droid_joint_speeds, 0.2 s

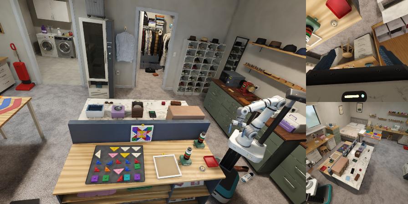R joints 35 -20 132 33 56 -75, 376 -97 404, 47 22 -86, -42 91 0, 110. Torso joints 538. Base. Camera 1683 -87 1255, -66 -53 -53, -68 72 13

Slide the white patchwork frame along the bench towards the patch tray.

[-0.01, 0.00, 0.00, -0.01, -0.02, 0.03, 0.00, 0.000, 0.119, -0.028, -0.61]
